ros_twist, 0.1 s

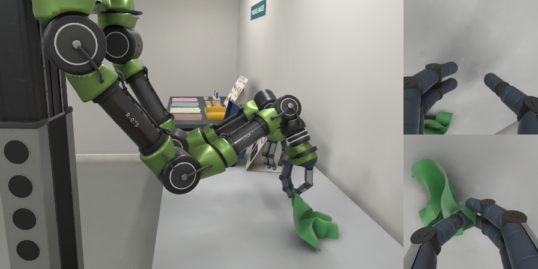R 613 -30 947, -9 8 -99, -76 63 12, 0, tips 0 -4 145, 12 3 147, -12 3 148. L 616 237 943, 0 -1 -100, 75 66 0, 33, tips 0 26 146, 12 -25 147, -12 -24 147. Base. Camera 355 -984 1351, -1 97 -24, 100 1 1

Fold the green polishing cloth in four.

right_twist: {linear: {x: -0.066, y: -0.064, z: 0.008}, angular: {x: -0.13, y: -0.16, z: 0.32}}
right_gripper: {position: 0.000}
right_thumb: {thumb_x: 0.000, thumb_y: 0.000, thumb_z: 0.000}
right_index: {index_x: 0.000, index_y: 0.000, index_z: 0.000}
right_middle: {middle_x: 0.000, middle_y: 0.000, middle_z: 0.000}
left_twist: {linear: {x: 0.000, y: 0.000, z: 0.000}, angular: {x: 0.00, y: 0.00, z: 0.00}}
left_gripper: {position: 0.033}
left_thumb: {thumb_x: 0.000, thumb_y: 0.000, thumb_z: 0.000}
left_index: {index_x: 0.000, index_y: 0.000, index_z: 0.000}
left_middle: {middle_x: 0.000, middle_y: 0.000, middle_z: 0.000}
cmd_vel: {linear: {x: 0.000, y: 0.000}, angular: {z: 0.00}}
